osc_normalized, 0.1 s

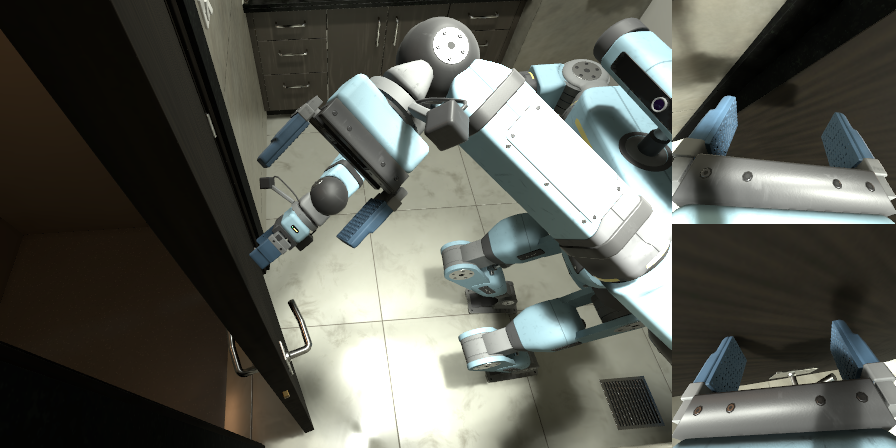R 838 98 1169, 81 42 -41, -1 -69 -72, 94. L 726 278 1614, 72 62 -30, 66 -49 57, 94. Camera 724 497 1930, -4 -51 -86, -100 8 0

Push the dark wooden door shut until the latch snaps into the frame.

[0.039, 0.013, 0.002, 0.001, 0.001, -0.012, -1.00, 0.093, -0.032, -0.105, 0.013, -0.028, -0.021, -1.00]
